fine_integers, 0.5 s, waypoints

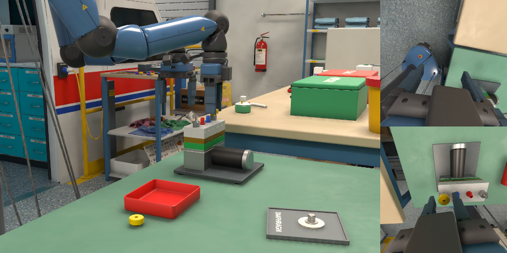R 536 -7 159, 0 0 -100, -41 -91 0, 42. L 445 201 152, 0 0 -100, 85 -53 0, 94. Base. Camera 386 -1166 347, 7 98 -20, 100 -7 0
53595,-666,15947,-30732,6520,37,4221,44455,20055,15155,27480,15207,43,9400,0,0,0

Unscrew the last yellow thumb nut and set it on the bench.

53600,-667,15753,-30686,6648,-110,1621,44427,20043,15164,27480,15207,45,9400,6,0,0
